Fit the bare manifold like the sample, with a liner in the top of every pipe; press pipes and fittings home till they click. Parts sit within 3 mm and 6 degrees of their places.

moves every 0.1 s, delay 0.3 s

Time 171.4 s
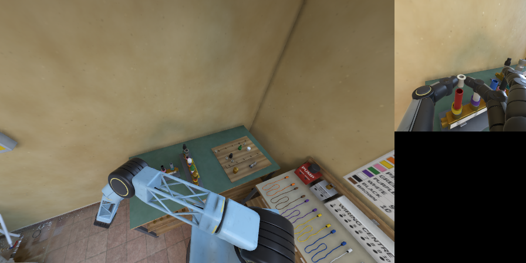C547 R378725356513511599599495488011t500484676i530600673m500518678r470600674e434622306 E503547

R501509501
R500508500
R500508500
R500508500
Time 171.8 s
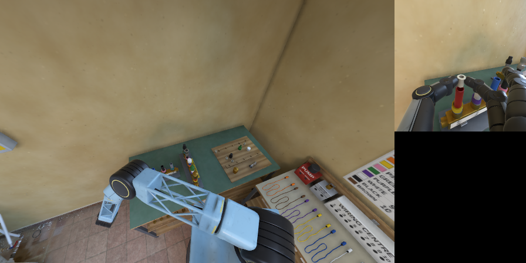C547 R379729358513511599599495488011t500484676i530600673m500518678r470600674e434625306 E503547

hold
hold
hold
R500500500
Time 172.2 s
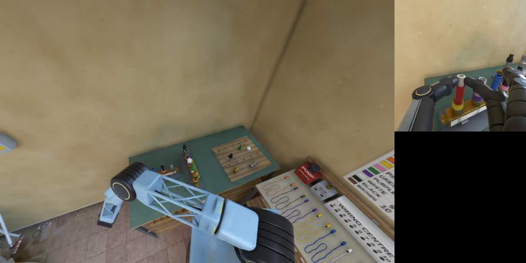C547 R378732358513511599599495488010t500484675i530600673m500518678r470600674e433628305 E503547

hold
hold
hold
R501500500503500500500
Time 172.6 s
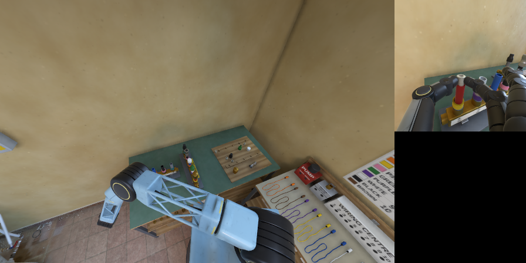C547 R378733358513511599599495488010t500484675i530600673m500518678r470600674e433629305 E503547

R501501499507500501500
R500502499509500501500
R500502499510500501500e493519478
R501501499509500501500e492516475
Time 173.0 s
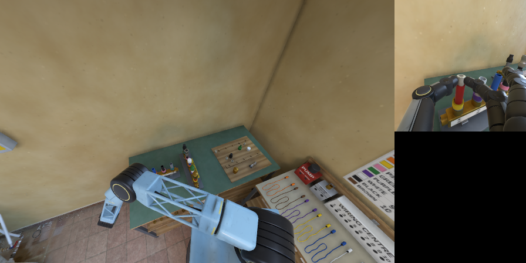C547 R378733357513508599599495488010t500484676i530600673m500517678r470600674e433629304 E503547

R500501498508500501500
hold
R501500500502500500500
R500499500
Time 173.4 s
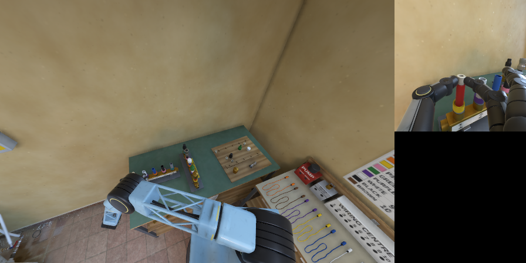C547 R379733357513495599599499487010t500484676i530600673m500517678r470600674e431636297 E503547

hold
hold
hold
Rt500502499m500497499e499498496
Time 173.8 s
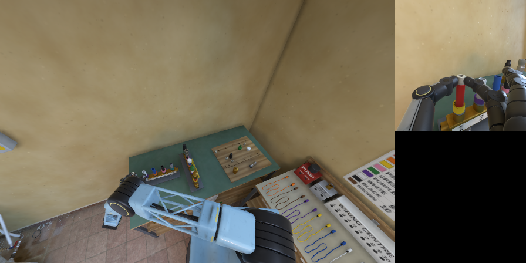C547 R378733357513492599599499487010t500484675i530600673m500517678r470600674e430639294 E503547

Rt500501500m500500501e497498491
Rt500499500m500501500
hold
Rt500498500m500501499
